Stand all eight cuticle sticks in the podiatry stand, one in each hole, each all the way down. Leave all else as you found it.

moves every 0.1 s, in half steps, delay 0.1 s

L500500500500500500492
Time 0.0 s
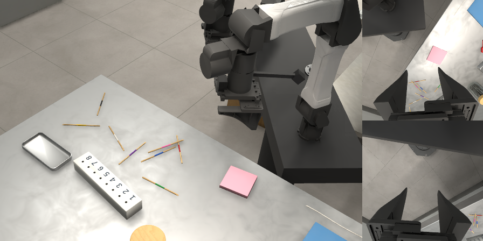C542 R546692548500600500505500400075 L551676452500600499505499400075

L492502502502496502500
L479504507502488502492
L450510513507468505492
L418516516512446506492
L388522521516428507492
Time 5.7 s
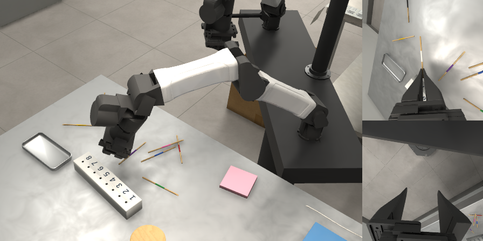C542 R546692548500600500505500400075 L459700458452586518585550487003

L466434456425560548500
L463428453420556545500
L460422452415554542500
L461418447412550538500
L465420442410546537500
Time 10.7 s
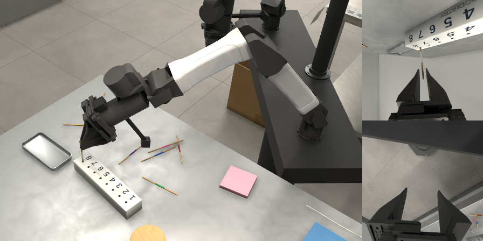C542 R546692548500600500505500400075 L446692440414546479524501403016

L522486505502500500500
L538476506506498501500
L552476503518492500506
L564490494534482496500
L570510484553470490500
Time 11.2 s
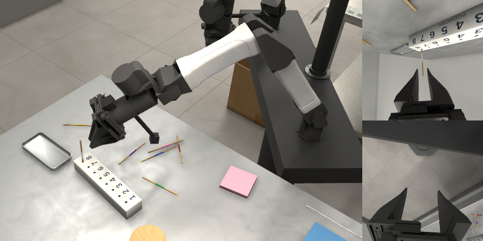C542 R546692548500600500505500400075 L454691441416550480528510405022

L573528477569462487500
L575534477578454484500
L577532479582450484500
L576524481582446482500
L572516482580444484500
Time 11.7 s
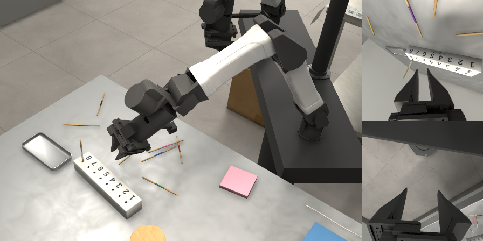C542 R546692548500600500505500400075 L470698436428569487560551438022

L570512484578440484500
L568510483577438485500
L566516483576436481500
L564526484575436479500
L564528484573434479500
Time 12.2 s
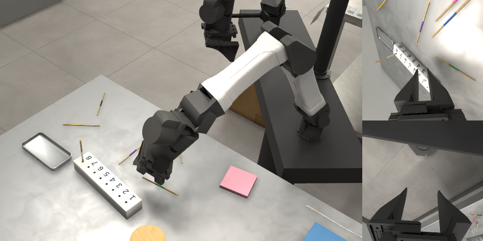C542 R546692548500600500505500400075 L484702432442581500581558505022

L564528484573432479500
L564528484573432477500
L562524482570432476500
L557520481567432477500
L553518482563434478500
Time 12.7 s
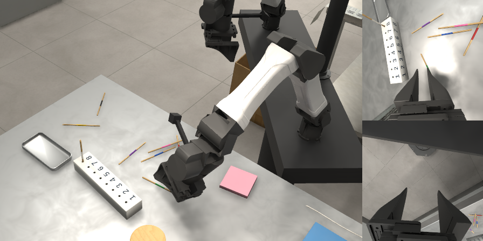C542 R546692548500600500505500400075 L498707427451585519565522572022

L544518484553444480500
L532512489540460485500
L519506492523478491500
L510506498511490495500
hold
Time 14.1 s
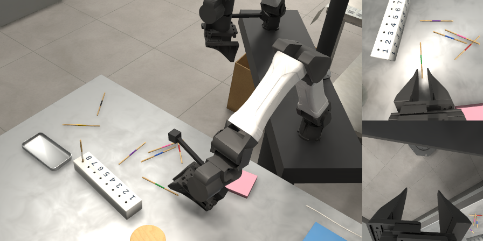C542 R546692548500600500505500400075 L503709425454585526548500588022

L503532497500504500500
L506532499
L504528501502502498500
L502522500
L502520498
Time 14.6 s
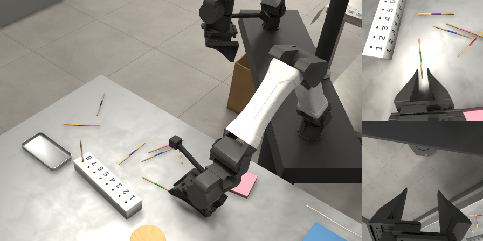C542 R546692548500600500505500400075 L504715425454585527550500587022

L502518498
L500520498
hold
L502520498500500498478
hold
hold
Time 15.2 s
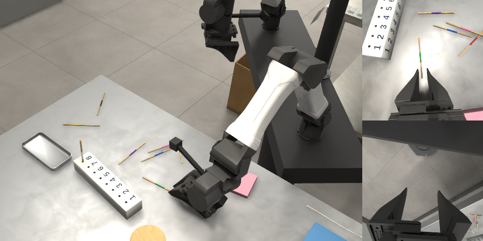C542 R546692548500600500505500400075 L503715425454584527551500586003

hold
hold
hold
L502508498500500498506
L499492496498500498500
L492476500492506500500
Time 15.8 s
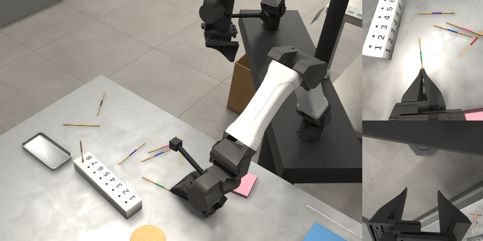C542 R546692548500600500505500400075 L503714425454585527551500586003

L484460500484516504500
L464452502467532509500
L445452502452548513500
L433452503438562516500
L424452501430570518500
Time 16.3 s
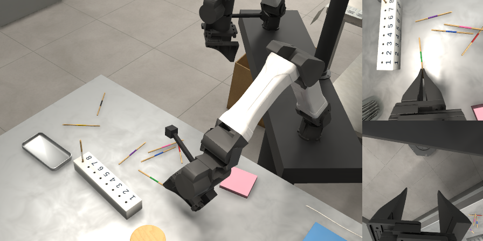C542 R546692548500600500505500400075 L495707425454587517570523568003

L422454501428572518500
L423458505425572515500
L426456508425572513500
L426450508423572511500
L422440509421570512500
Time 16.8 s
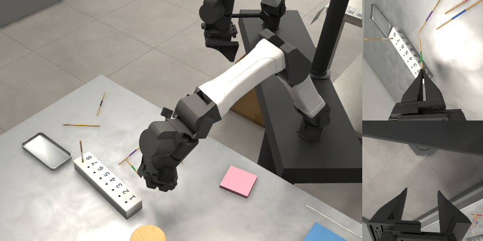C542 R546692548500600500505500400075 L479697426447585495585553502003

L420432510418568510500
L421426514418564510500
L422424516416562509500
L422432519413560507500
L421444524413556505500
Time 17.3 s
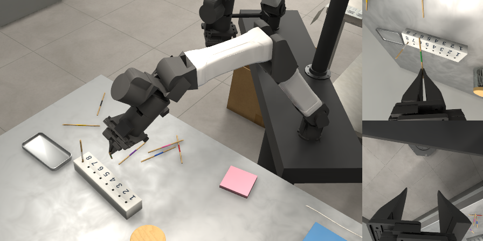C542 R546692548500600500505500400075 L461680429432568473561533428003

L428464528417548504500
L439482530427540504500
L457506526448528504500
L477522524469516501500
L488520521
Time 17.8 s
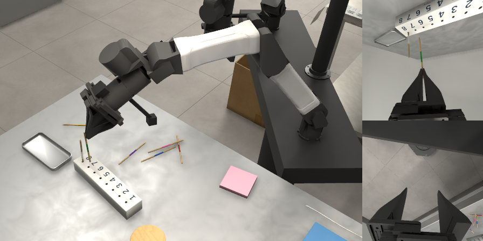C542 R546692548500600500505500400075 L451679434424554465542500409003

L493510516495502503500
L494500510
hold
L499496504
hold
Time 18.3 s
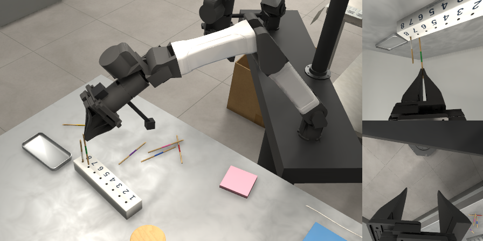C542 R546692548500600500505500400075 L450682436423553464541499409003

hold
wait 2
L500496502
L500498502
L499502504
L499506504
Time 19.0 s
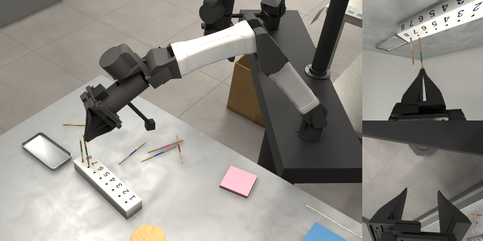C542 R546692548500600500505500400075 L450683436423553464541499409003

L498510502500500500500
L500514502
L499516504
L499518504
L500514502
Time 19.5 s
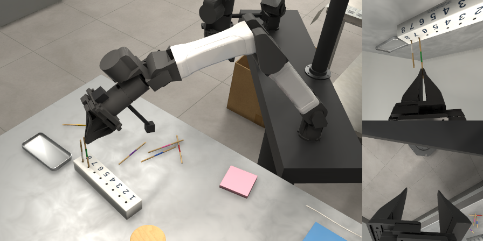C542 R546692548500600500505500400075 L450685436423553464541499409003

L500512502
L501512504
hold
hold
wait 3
L500514502
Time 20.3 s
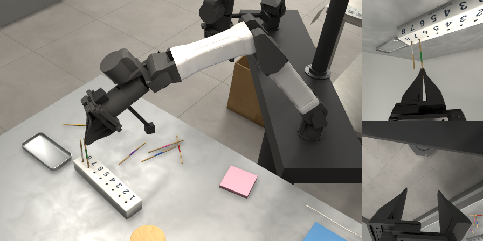C542 R546692548500600500505500400075 L450686437423553464541499409003

L500520502
L500526502
L500532502
L501536504
L502536502
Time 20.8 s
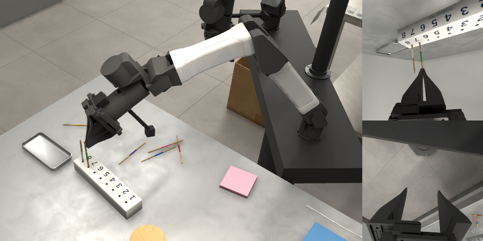C542 R546692548500600500505500400075 L450690436423553464541499409003

L501530504
L500526500
L500522500
L501520504
hold
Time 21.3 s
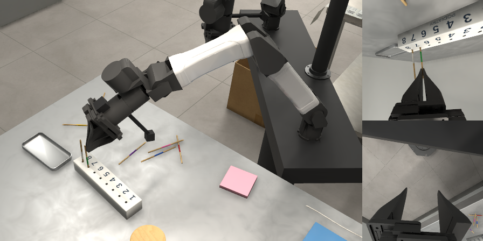C542 R546692548500600500505500400075 L450692436422552464541499409003

hold
L505522503501500496513
hold
L504520501
hold
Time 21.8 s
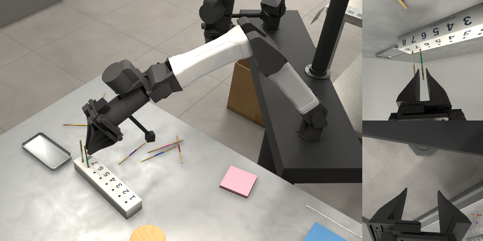C542 R546692548500600500505500400075 L450693437423552464541499409016

L501508506
L506496509500500500500
L519488512
L533478521503498497500
L540480530512494489506
L537490537522486481500
L543522548534474468500
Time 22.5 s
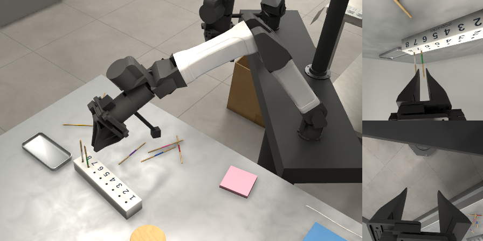C542 R546692548500600500505500400075 L455692440426557465543501410022

L554550560546462457500
L567576569547452446500
L581588570544446441500
L581580560533450445500
L565556543521462458500
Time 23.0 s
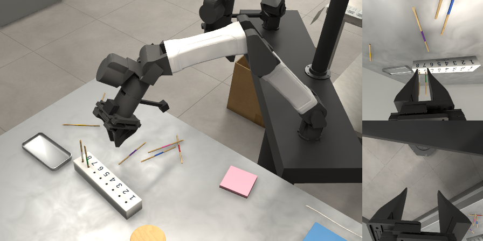C542 R546692548500600500505500400075 L469704453462588471570507429022

L540530524511476475500
hold
hold
hold
hold
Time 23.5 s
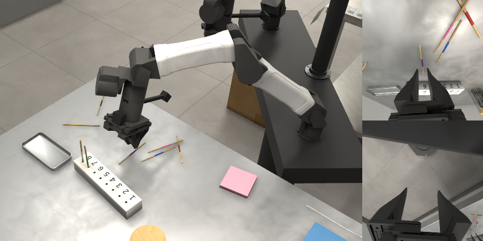C542 R546692548500600500505500400075 L476709458479594474580501440022

hold
L500510500
L502516500
L502528502
L504534501
L502530502498498498500
L498524500498498500500
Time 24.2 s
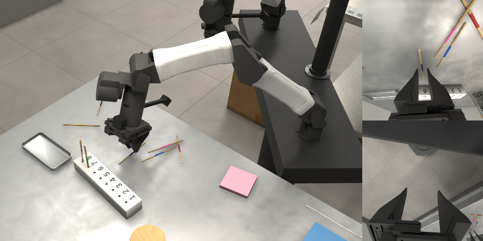C542 R546692548500600500505500400075 L476715457480594473580500440022

L497518497
L498516500
L500516502
L502516500
L502518498
L502520498500500498478
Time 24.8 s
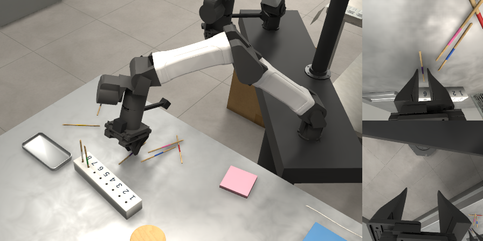C542 R546692548500600500505500400075 L475716457479594473580501441020

hold
hold
hold
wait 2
L502512502500498498506
L503500505500496498500
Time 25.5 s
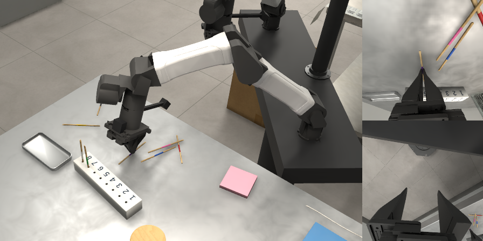C542 R546692548500600500505500400075 L475716457478594473580501440003

L506478519502484498500
L511456541506470499500
L520448571506446499500
L534456595506426499500
L548474604502414498500
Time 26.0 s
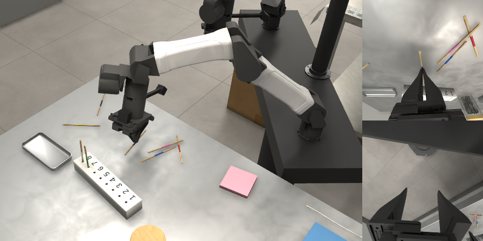C542 R546692548500600500505500400075 L480709470491595471596500472003

L551492597498412500500
L545512574492422502500
L536526551490438502500
L521532530492462502500
L513530513496482499500
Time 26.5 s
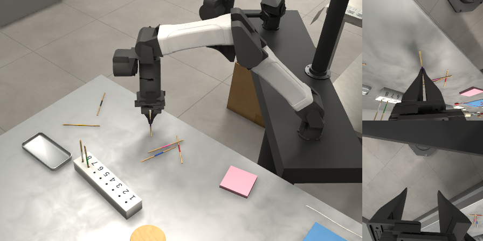C542 R546692548500600500505500400075 L488713483505594467599501517003

L505524505
L502518502
L502516498
hold
hold
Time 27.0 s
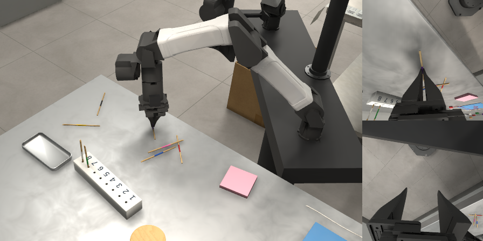C542 R546692548500600500505500400075 L488716484506594467598501520003

L502506500498500498519
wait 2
L502508498500498498500
L502506498
L500494502500500500500
L498482500504500501500
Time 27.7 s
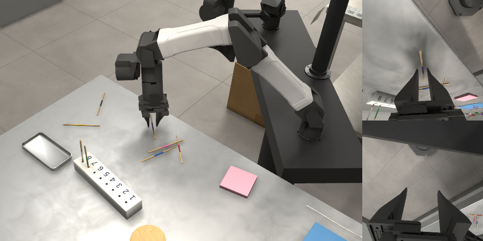C542 R546692548500600500505500400075 L488716484506594467598501520022

L499476494513500503500
L502470489526500504500
L502470483545500510500
L503476477565500514500
L505486476579500515500
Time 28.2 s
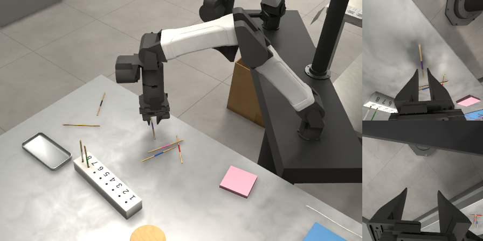C542 R546692548500600500505500400075 L489711481501600496598500520022

L507494476583500514500
L507490478584500516500
L503484477576500518500
L501488479559500515500
L502496483541498509500
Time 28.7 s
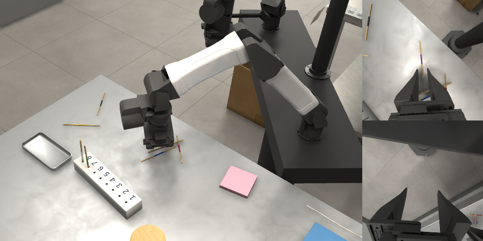C542 R546692548500600500505500400075 L489709477491589545598499520022

hold
L501502496511500502500
hold
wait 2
L501508504
L502516508502502500500
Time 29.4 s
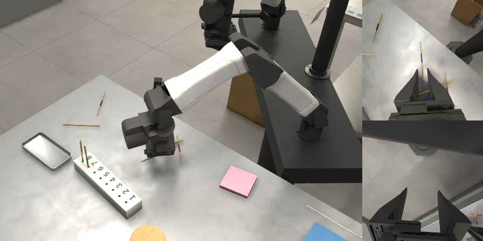C542 R546692548500600500505500400075 L490709476490584553598500520022

L502526508
L501532512502504500500
L499532513502504500500
L498528511
L501522506
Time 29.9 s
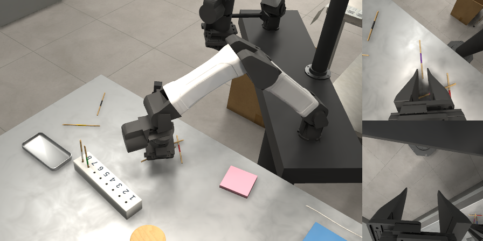C542 R546692548500600500505500400075 L490714477490584554598500518022

L503518503
L503518503
L503520503
L503522505
L505522503502502498478
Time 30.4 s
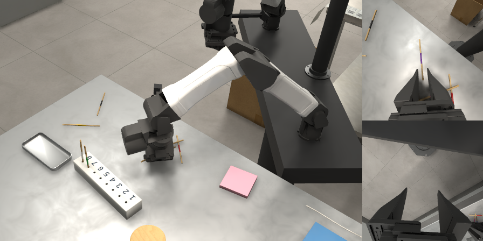C542 R546692548500600500505500400075 L489715477490583554598500518022

hold
hold
hold
L500524502
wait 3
L500510500498500498506
